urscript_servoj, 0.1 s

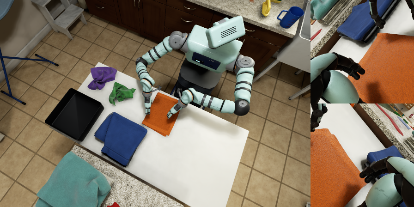R joints 47 46 -13 112 82 -104 58, 563 -206 879, 0 10 -100, 95 31 3, 64, tips 12 1 105, 18 78 106, 4 77 105. L joints 106 38 -85 106 78 -77 108, 522 -54 882, -1 -9 -100, -95 30 -1, 64, tips 12 -1 104, 18 -77 106, 3 -77 105. Torso joints 159. Base. Camera 927 10 2014, -34 -16 -93, -45 89 1
servoj([0.8265, 0.8066, -0.2302, 1.9568, 1.4347, -1.8132, 1.0106]) # right
rq_move(53) # right
set_thumb([0.012, 0.001, 0.105]) # right
set_index([0.018, 0.078, 0.106]) # right
set_middle([0.004, 0.077, 0.105]) # right
servoj([1.8436, 0.6589, -1.4854, 1.8498, 1.3534, -1.3513, 1.8867]) # left
rq_move(52) # left
set_thumb([0.012, -0.001, 0.104]) # left
set_index([0.018, -0.077, 0.106]) # left
set_middle([0.003, -0.077, 0.105]) # left
set_torso([0.159])
set_base([0.000, 0.000, 0.0000])

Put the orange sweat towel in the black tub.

servoj([0.8102, 0.7976, -0.2652, 2.0003, 1.3731, -1.8422, 1.1453]) # right
rq_move(52) # right
set_middle([0.004, 0.078, 0.105]) # right
servoj([1.8292, 0.6373, -1.5012, 1.7944, 1.3389, -1.3744, 1.9587]) # left
set_thumb([0.013, -0.001, 0.104]) # left
set_index([0.018, -0.077, 0.105]) # left
set_base([0.000, 0.000, 0.0001])
